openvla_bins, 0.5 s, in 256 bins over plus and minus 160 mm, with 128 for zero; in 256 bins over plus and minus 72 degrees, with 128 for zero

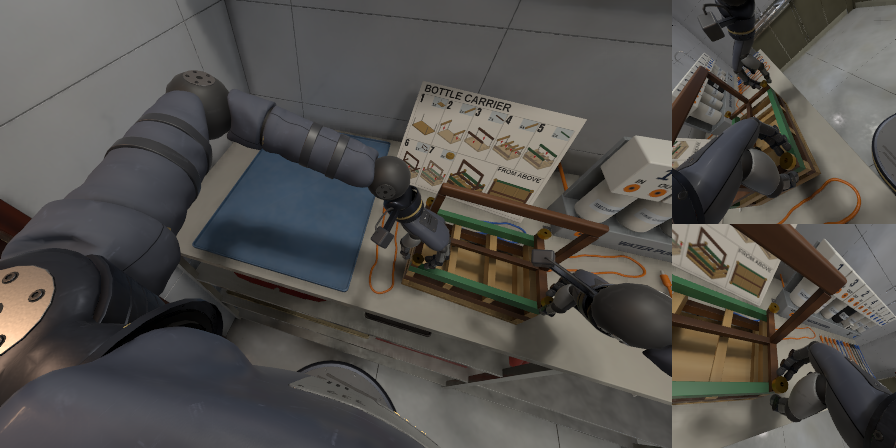R 425 155 510, 1 58 82, 77 -53 37, 29, tips 15 25 124, 23 68 125, 6 68 126, -10 42 58, -22 41 52. L 180 75 566, 0 57 82, -94 -28 19, 31, tips 15 -24 125, 23 -70 126, 6 -69 125, -10 -41 61, -21 -40 56. Base. Head 25 55. Camera 645, 0 -57 -82

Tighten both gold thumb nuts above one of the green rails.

128 129 128 127 90 76 80 128 128 128 128 128 129 128 128 128 128 127 132 128 127 132 128 129 128 128 90 73 80 128 128 128 128 129 128 128 128 128 128 128 131 128 128 129 128 128 128 128 128
